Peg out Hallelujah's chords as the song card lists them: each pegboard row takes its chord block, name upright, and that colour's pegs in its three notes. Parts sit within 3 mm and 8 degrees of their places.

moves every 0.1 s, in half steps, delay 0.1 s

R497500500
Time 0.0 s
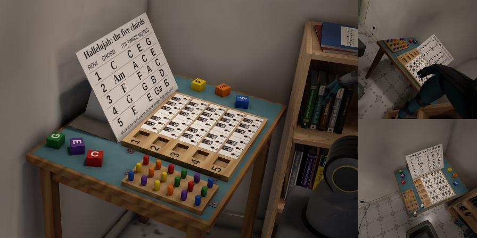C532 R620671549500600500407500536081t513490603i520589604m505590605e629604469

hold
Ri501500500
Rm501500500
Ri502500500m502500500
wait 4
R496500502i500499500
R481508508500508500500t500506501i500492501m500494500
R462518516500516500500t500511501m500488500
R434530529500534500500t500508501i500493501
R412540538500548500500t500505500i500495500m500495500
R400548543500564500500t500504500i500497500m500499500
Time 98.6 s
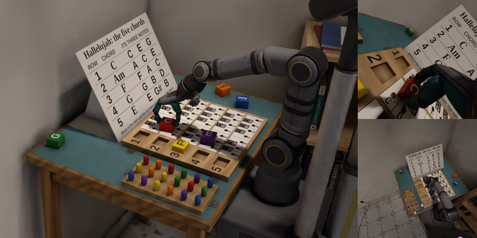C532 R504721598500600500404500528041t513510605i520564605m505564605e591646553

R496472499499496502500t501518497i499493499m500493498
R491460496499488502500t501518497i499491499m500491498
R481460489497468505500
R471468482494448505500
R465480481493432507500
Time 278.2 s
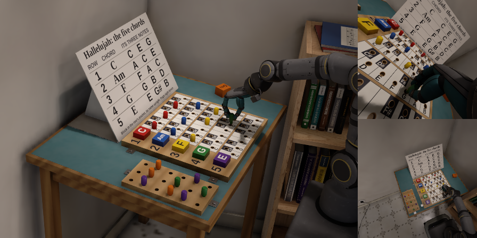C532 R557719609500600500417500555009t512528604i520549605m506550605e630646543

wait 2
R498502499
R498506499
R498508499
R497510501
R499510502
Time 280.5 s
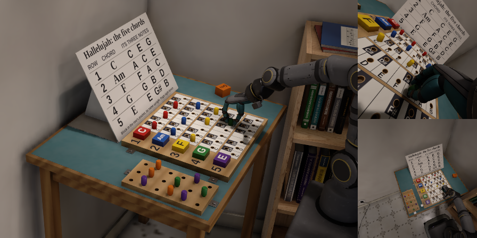C532 R557724609495600500417496555013t513526604i520551606m505551606e629646544

Ri500507500m500507500
hold
hold
Rm500500499
hold
hold
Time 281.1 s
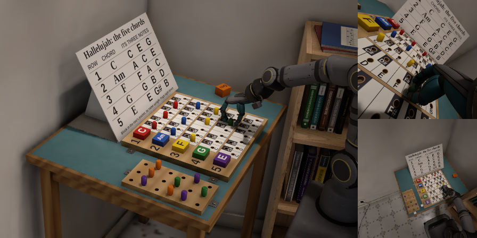C532 R557724609495600500417496555026t513520604i520559606m505558605e629646544

R500498500
R500494500
R500478500
R495462492
R481456466500494500500
R464458431498486499500
R449472402499478497500
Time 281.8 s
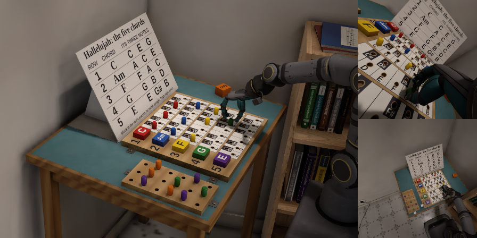C532 R556720608494600500416496555026t513520604i520559606m505558605e631646542

R440484387499472497500
R435494379501468498500
R435498376501464498500
R435500376499462497500
R434500374499458497500
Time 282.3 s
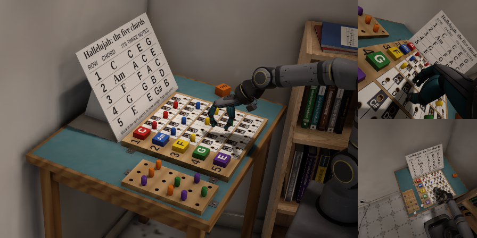C532 R544716586496600499408497538026t513520604i520559606m505558605e632646537

R434500374499458497500
R434500374501456498500
R435500376501458498500
R435500376501458498500
R433498375500462500500
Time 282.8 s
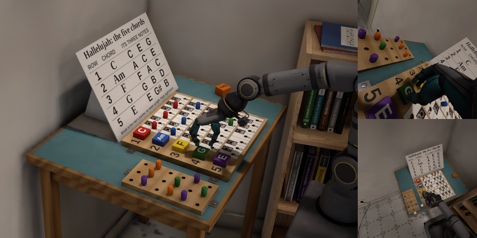C532 R531716561499600500400499509026t513520604i520559606m505558605e629646539

R433498375500464500500
R435500379500470500500e442514531
R442504388500474500500
R454510413500482500500
R468514439
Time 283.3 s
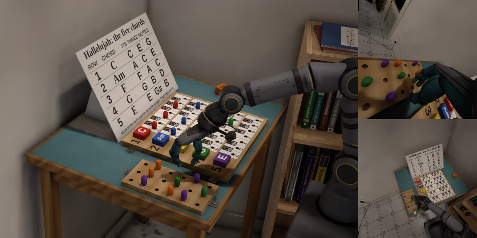C532 R517716536500600500401500485026t513520604i520559606m505558605e618648544

R483514467499494502500
hold
R498504496
hold
hold
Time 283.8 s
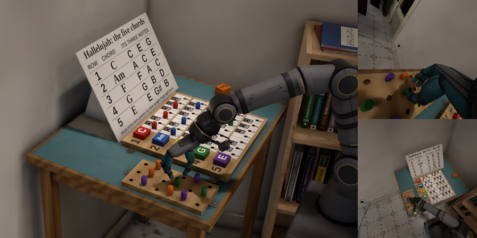C532 R513719528500600500402500480026t513520604i520559606m505558605e613650546

hold
hold
R501512503
R501524503t500503500i500496500m501498500
R502530501t500505500i500494500m501496500
R500528500t500505500i500494500m500496500
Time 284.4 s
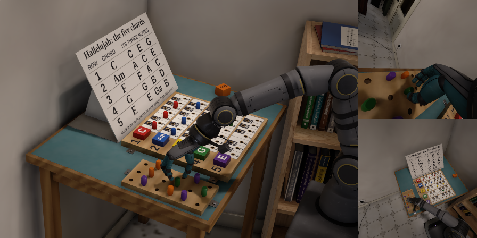C532 R513721528499600500402499480021t513522604i520556606m506557605e612650546

R500520500t500505500i500494500m500496500
R499512502t500504500m500495500
Rt500504500
Rt500503499i500497499m500499500
Rt501507498i499495499m500498499
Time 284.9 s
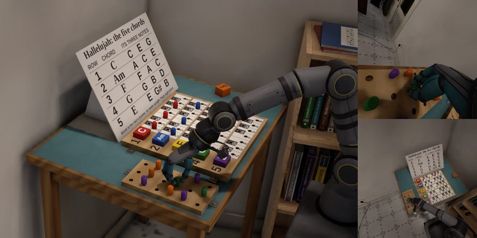C532 R513724528500600500402500480011t513527605i520550606m506552605e611650546

R500496500t501510497i499494498m499496498
R500490500t501508497i499496498m500497498
R502480501t500507498i499496499m500497499
R502464504m500497499
R505446510
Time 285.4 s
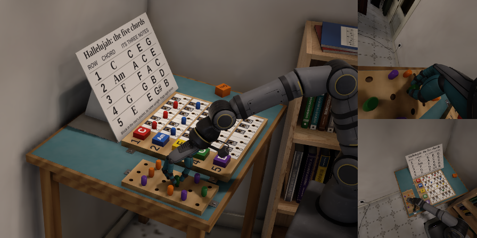C532 R513722528500600500402500480009t513529604i520549605m505552605e611650546

R518440538500506500500
R534444570501514498500
R548462598501520498500
R557480614499526497500
R561492623498530499500
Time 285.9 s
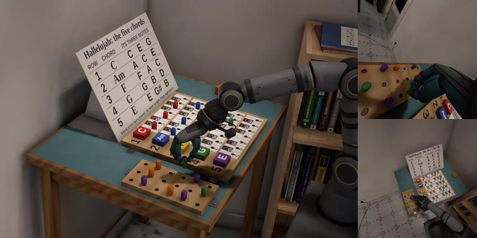C532 R519713539500600500401500487009t512528604i520549606m505552605e619648544

R563496627500532500500i499495498m500496499
R565498628500536500500i499496499
R566500626500538500500t501508498i499496498
R566500626501540498500t501509497i499495498m500496498
R565500628501540498500t501508498i500496498
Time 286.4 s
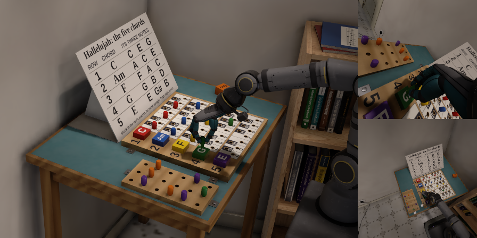C532 R533712566499600500401500514009t512528604i520548605m505551605e630646537

R565500628501540498500t501507498m500497499
R563500627500540500500
R564500625500540500500t501508498
R564500625501540498500t501509497m500496498
R564500625501538498500t502510497i499496499m499495498
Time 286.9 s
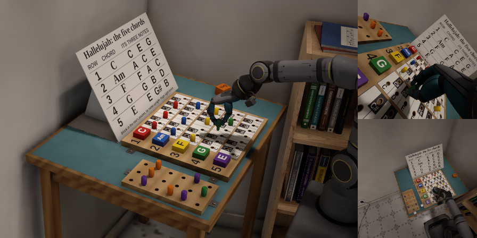C532 R545712589499600499408500538009t512529604i521548605m506552605e632646537

R563500627501536498500
R563500627500534500500
R564502625500530500500i498495499
R561512619500526500500
R554524607501522498500
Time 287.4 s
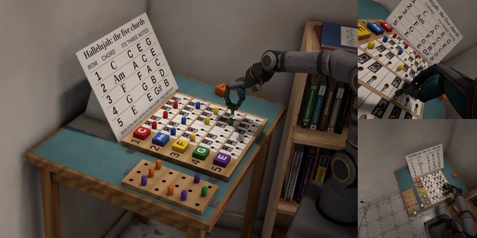C532 R560712616500600499421500561008t513529604i520548606m504551605e630646544

R538538577
R521542545
R510534518t500509498i499495498
Rt499505498i500496498m501496498
hold
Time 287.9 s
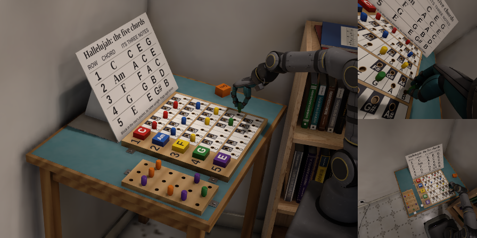C532 R565719626500600499424501565008t513529604i520548606m504551605e628647550

Rt500505498i500498499m501497499
R499502502t500506498
Rt500507498
Ri499498499
hold
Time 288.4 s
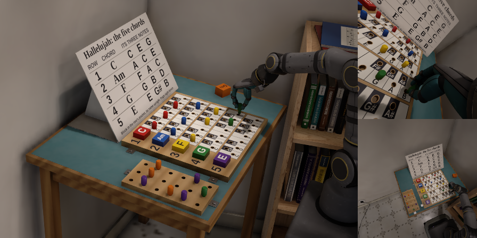C532 R565720626500600500424501565009t512528604i520548605m506551605e628647550

hold
R498500496506500506500
R499502494511500509500
R501504496511500509500
R502506497
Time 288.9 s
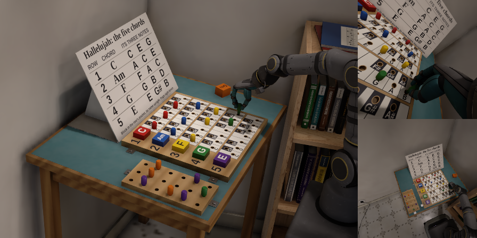C532 R565720626497600504424495565009t512528604i520548605m506552605e628647548

R500508500
R500508500
R500510500t501506499m499496498
R500512500
hold
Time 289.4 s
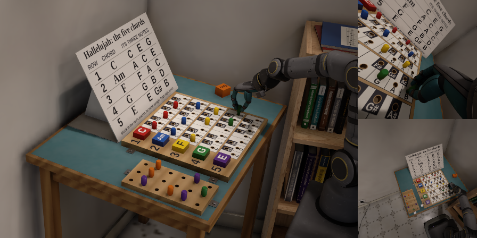C532 R565721626496600505424494565009t512528604i520548605m505551605e629647548

R499506502
hold
hold
hold
R500506500
R500512500
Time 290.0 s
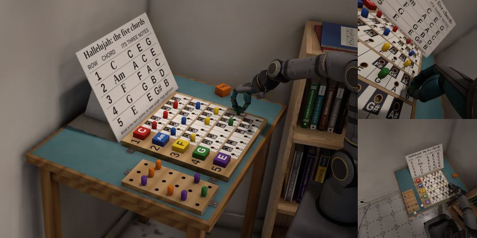C532 R565723626496600505424494565009t513528604i520548605m505551605e628647549

R500514500
R499510502t500505499m500497499
Rt500502500i500499500m500499500
Rt500499500i500501500m500501500
R500500500t500499500i500502500
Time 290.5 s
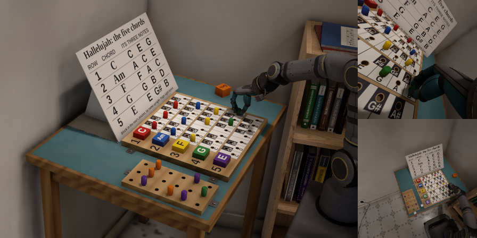C532 R565724626496600505424494565009t513528605i520548605m505551605e628647549

R500496500t500498500i500502500m500502500
R498480499t500497500i500503500m500503500
R494462494t500494500i500507500m500506500
R477452469500494500500t500494500i500508500m500506500
R457456438498486499500m501503500
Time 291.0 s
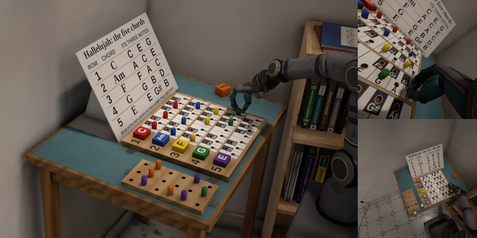C532 R564720625496600505424494565021t512522605i520555605m505557605e629646547

R436470411498476499500
R426484394498468499500
R421494387498462499500
R420498384498460499500
R424500382498456499500
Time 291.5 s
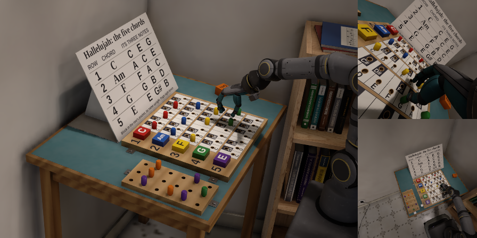C532 R551716607496600504413495550025t512520605i520558605m506558605e630646542

R429500378498454499500
R437500373497452498500
R445500371498450496500
R452498369498448496500
R460500367499448497500
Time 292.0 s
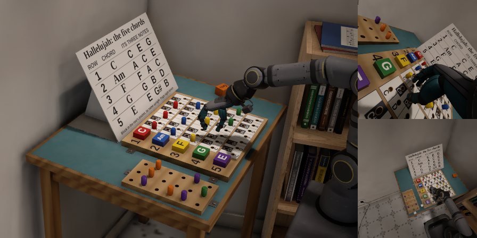C532 R537716579497600502401497516026t512520605i520558605m506558605e629646540

R470498363498448499500
R478500362498450499500
R486500360498452499500
R492500359499454497500
R496500359499456497500
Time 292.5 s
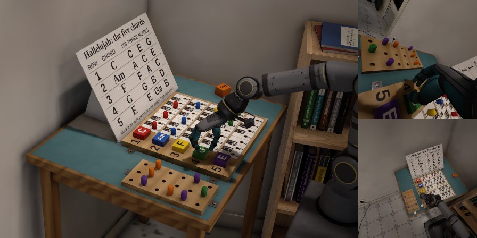C532 R532716554498600501401498484026t512520605i520558605m506558605e629646538

R498498360499460497500
R499500366498466499500
R500504376498472499500
R499510402498478499500
R499516432
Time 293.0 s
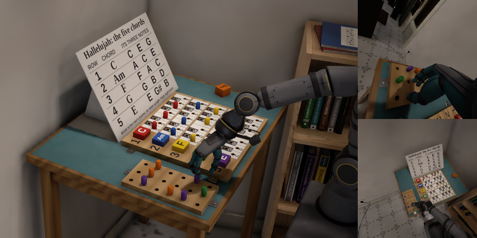C532 R531717524500600501409500458026t512520605i520558605m506558605e628646537

R498514463
hold
R501504496
hold
hold
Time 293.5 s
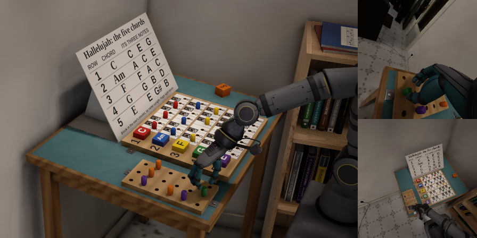C532 R531719519500600500410500456026t512520605i520558605m506558605e627646537

hold
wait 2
R499512502
R499524502500498500500t500504499i500498500m500498500
R499530502t500507499i500496500m500496500
R501528503t500506500m500496500
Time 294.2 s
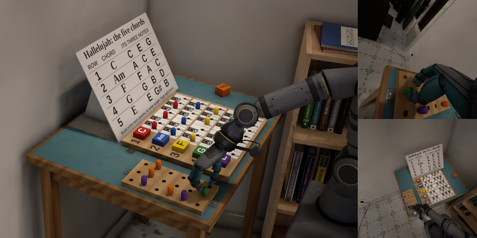C532 R531721519500600500410500456023t512522604i520557605m506557605e626646537

R501518503i500496500m500496500
R499512502t500503500i500496500m500496500
R499504502t500503500i500496500m500496500
Ri499500500m500499500
Rt501506498i499499499m500498499
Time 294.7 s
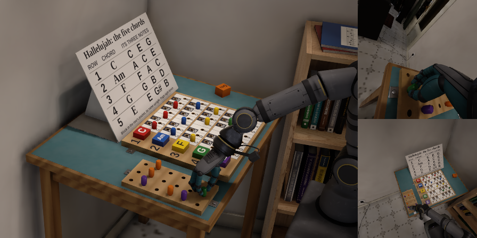C532 R531724519500600500411500455012t513527605i520552605m506551605e625646538

R499496502t501510497i499497499m500497499
R499490502i499495499m499496498
R499482502
R499462504i499494498m500495498
R498444513500502500500t501509497
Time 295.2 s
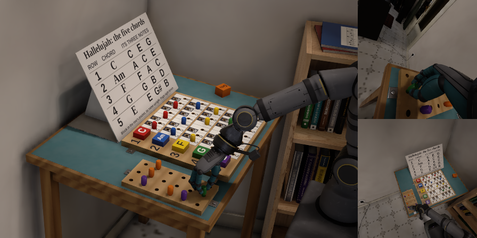C532 R531722519500600500411500455009t513529604i520552605m505551604e625646538

R489438546500512500500m500496499
R480444585500522500500
R471464617498534499500
R468482637498542499500
R474494646500550500500
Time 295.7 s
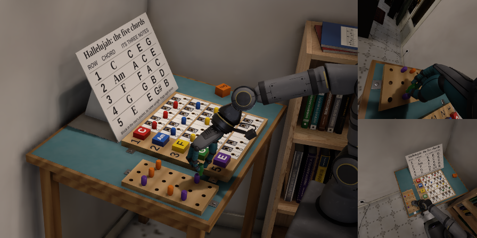C532 R528712533500600500406500467009t513530604i520552605m505550605e627646538

R485498648500554500500
R507498647500556500500
R525500645501556498500
R551500638503554499500t500509498
R572502628503552499500
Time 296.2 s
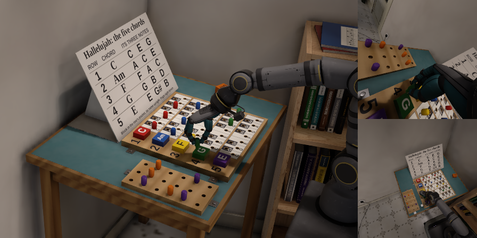C532 R529712565500600499400500508009t513529604i520552605m505550605e627646541

R582510616502544501500
R582522601500536500500
R563536572500524500500
R537542543
R517534518501506498500
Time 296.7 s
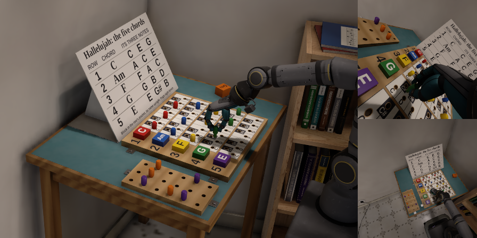C532 R543716582499600500405500530009t512529605i520551605m505550605e632646538

R505522508
hold
hold
hold
hold
hold
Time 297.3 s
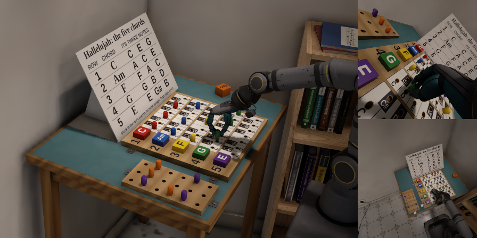C532 R544720584500600500405500532009t512529605i520551605m505550605e631646538

R500502500
R502504501
R502508501
R502510501
R500512500
R500512500
hold
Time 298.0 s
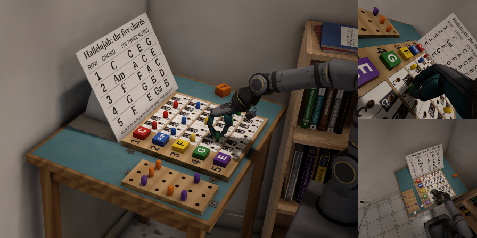C532 R544721584500600500405500532009t512529605i520551605m505550605e631646538

R499506502
hold
hold
hold
R502506501498500506500t500509496i500496499
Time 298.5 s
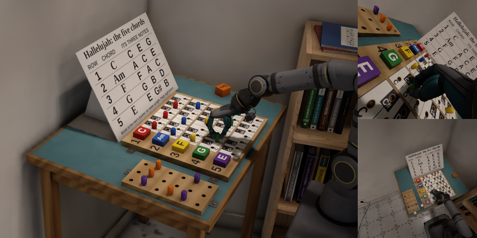C532 R544722584500600500405500532009t512529605i520551605m505550605e631646539

R504510501498500511500
R504512501
R503510502t500507498i499497499m500497499
R501506503501500503500t500502500i500499500m500499500
Rt500499501i500501500m500501500
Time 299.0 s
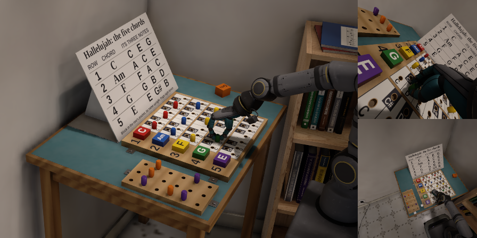C532 R545724584495600499405496532009t511529604i520552605m505551605e631646539

R500500500t500499500i500502500
R500494500t500498500i500502500m500502500
R500480500t500498500i500503500m500503500
R497464493t501493500i500506500m500506500
R487456468500492500500i500505500
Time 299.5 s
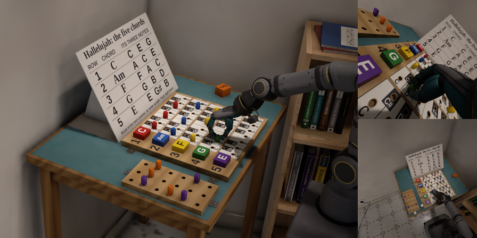C532 R545723584495600500405495532015t511527604i520555605m505554605e632646538

R477458437501480498500i500503500
R466470406499466497500
R462482387501458496500
R458492377501450496500
R458498375501446496500
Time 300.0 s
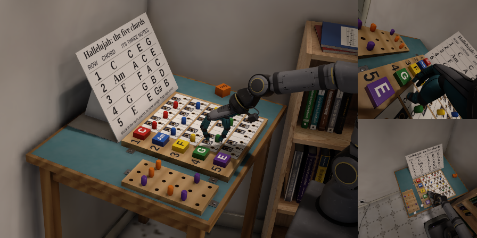C532 R538716566497600500401497511025t512521604i520559605m505558605e634646535

R456500373501444496500
R456500373499444497500
R457502379501452498500
R462504389501460498500
R470510414500472500500
